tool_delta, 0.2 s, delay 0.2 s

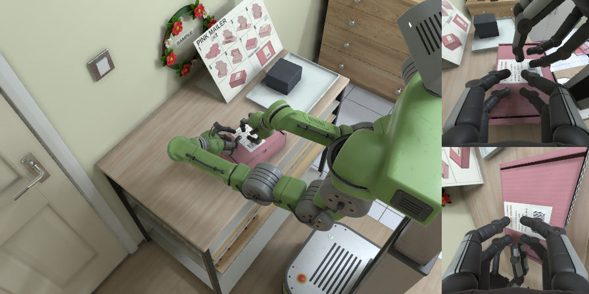R 20 1132 853, -36 83 42, 55 55 -63, 16, tips 18 -16 147, 18 16 146, -18 16 147, -18 -16 147. L -43 1151 835, 67 53 52, 60 4 -80, 16, tips 18 16 147, 18 -16 147, -18 -16 146, -18 16 147. Base. Camera 1265, -6 82 57, 100 8 0

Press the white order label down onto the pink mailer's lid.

R501456559494500502499i500500500m500499499r500500500 L486507504500500500499t500500500i500500500m500500500r500500500 B500500500
